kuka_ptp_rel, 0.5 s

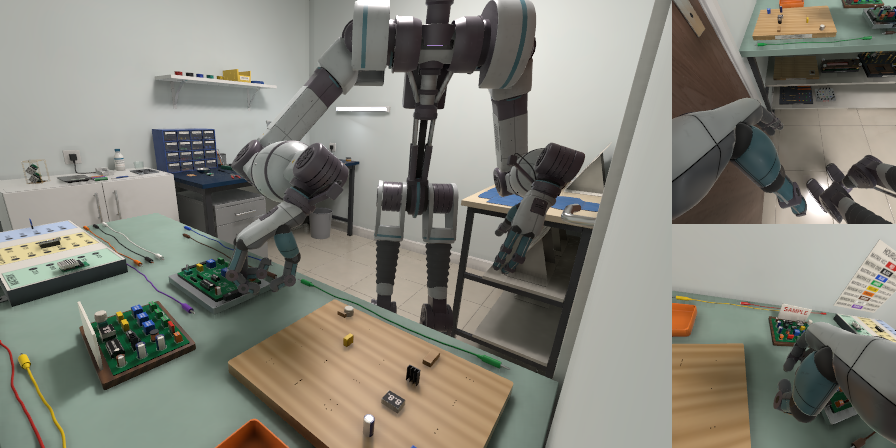R joints 21 42 -31 112 3 -98 103, 593 -357 64, 19 5 -98, 37 -93 2, 6, tips 24 40 134, 27 77 135, 8 55 93. L joints -22 19 5 138 37 -91 10, 256 187 50, -40 -26 -88, -91 25 34, 119, tips 21 14 152, 30 -130 154, 6 -130 154. Torso joints 569. Base. Camera 1132 -182 376, -95 -8 -31, -9 100 2

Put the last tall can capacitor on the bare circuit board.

R: PTP_REL {A1 9.85, A2 -7.05, A3 -5.90, A4 -10.25, A5 -0.05, A6 11.06, A7 -8.63}
